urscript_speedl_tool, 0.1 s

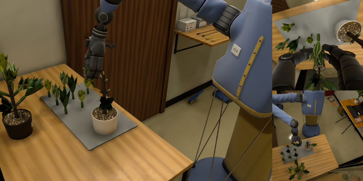R -189 554 1026, -27 96 -10, 41 2 -91, 25, tips 0 -24 176, 15 23 178, -15 26 179. Base. Camera 772, 2 53 85, 100 -4 0

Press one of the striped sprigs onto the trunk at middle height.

speedl(in_tool([-0.109, 0.151, -0.065, -0.04, 0.54, -0.24]), a=5)
rq_move(238)
set_thumb([0.000, 0.000, 0.000])
set_index([0.000, 0.000, 0.000])
set_middle([0.000, 0.000, 0.000])
set_base([0.000, 0.000, 0.00])
